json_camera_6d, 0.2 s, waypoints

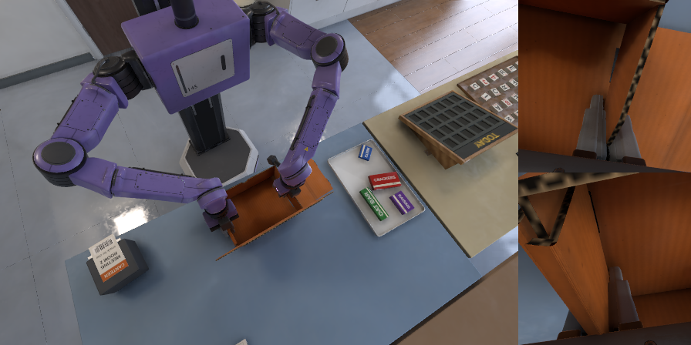R -103 194 794, 14 66 74, 87 -44 23, 13. L 94 72 858, -3 39 92, 87 -44 21, 6. Base. Camera 835, 4 -38 -93
{"right": {"position": [-0.103, 0.194, 0.794], "rotation": [-0.477, -0.605, 0.638, 0.867, -0.443, 0.228], "gripper": 0.013}, "left": {"position": [0.094, 0.072, 0.858], "rotation": [-0.493, -0.808, 0.324, 0.870, -0.445, 0.213], "gripper": 0.006}, "base": [0.000, 0.000, 0.000]}

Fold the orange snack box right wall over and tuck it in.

{"right": {"position": [-0.108, 0.206, 0.808], "rotation": [-0.483, -0.595, 0.642, 0.866, -0.432, 0.251], "gripper": 0.012}, "left": {"position": [0.094, 0.077, 0.871], "rotation": [-0.490, -0.814, 0.311, 0.871, -0.440, 0.219], "gripper": 0.000}, "base": [0.000, 0.000, 0.000]}
